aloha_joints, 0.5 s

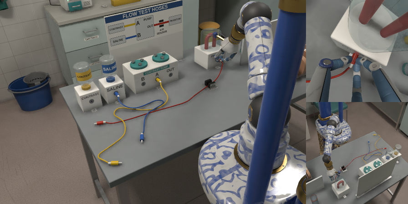R joints 33 52 -7 69 37 40 30, 653 -348 53, 51 0 -86, -1 -100 -1, 5, tips 0 -22 145, 5 1 147, -4 2 146. Torso joints 501. Base. Camera -355 570 720, 74 -37 -57, -48 -87 -6
[0.574, 0.902, -0.119, 1.207, 0.646, 0.695, 0.518, 0.03, 0.000, -0.022, 0.145, 0.005, 0.001, 0.147, -0.004, 0.002, 0.146, 0.501, 0.000, 0.000, 0.000]

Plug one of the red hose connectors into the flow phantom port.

[0.583, 0.875, -0.105, 1.258, 0.661, 0.661, 0.494, 0.28, 0.000, 0.008, 0.127, -0.034, -0.019, 0.106, 0.032, -0.018, 0.108, 0.501, 0.001, 0.000, 0.001]
